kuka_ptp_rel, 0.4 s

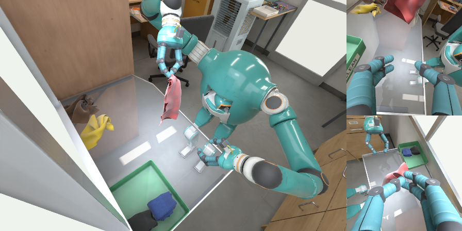R joints 151 81 -75 109 119 -73 89, 463 -89 1213, 42 51 -75, 89 -40 23, 0, tips 0 -5 144, 12 6 146, -12 -1 145. L joints 73 72 -17 105 -54 84 -122, 458 152 1011, -13 -77 -62, -98 0 20, 44, tips 0 31 146, 12 -30 146, -12 -30 146. Torso joints 378. Base. Camera 814 228 1574, -50 -38 -78, -71 69 12

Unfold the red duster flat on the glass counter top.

R: PTP_REL {A1 -0.79, A2 0.35, A3 0.83, A4 -0.32, A5 0.56, A6 -0.16, A7 -4.18}
L: PTP_REL {A1 -1.34, A2 -0.45, A3 1.11, A4 0.38, A5 0.41, A6 -1.35, A7 -0.87}
L: GRIP(44.4)
